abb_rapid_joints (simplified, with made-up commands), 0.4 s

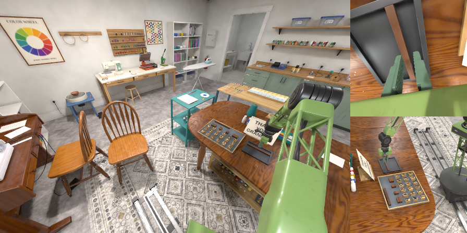R joints 14 58 87 0 34 -81, 944 -213 46, 0 0 -100, 93 -38 1, 21. Torso joints 702. Base. Camera 21 228 879, 75 31 -59, 38 -93 0
MoveAbsJ [13.5,58.5,87.5,-0.2,33.7,-81.4], v10, fine, tool0;
g_MoveTo 20.8;
Set_torso [701.8];
Set_base [0.0,0.0,0.0];

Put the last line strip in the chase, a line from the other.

MoveAbsJ [8.2,60.5,80.7,-0.2,38.5,-76.0], v300, fine, tool0;
Set_base [0.0,0.1,0.0];
